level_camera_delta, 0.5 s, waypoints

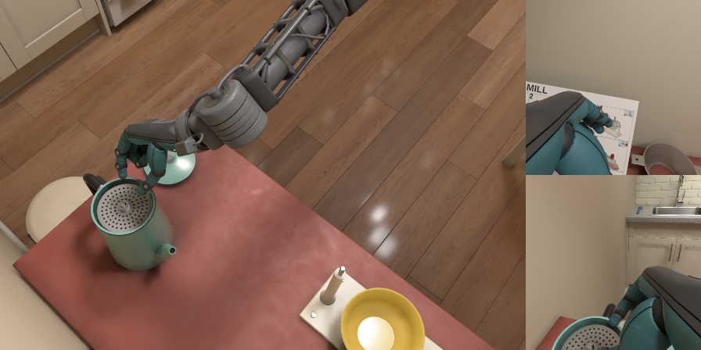R -194 709 367, -40 81 -43, -76 -3 65, 15, tips 15 25 124, 15 68 125, 6 43 74, -10 40 66. L 334 577 2, -61 76 22, 32 -2 95, 96, tips 15 12 123, 21 -106 124, 4 -106 125, -13 -107 122. Camera 915, 2 88 47, 100 -2 0

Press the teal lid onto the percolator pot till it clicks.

R505499516500500500514t500491500i500510500m500500500r500500500 L500500500
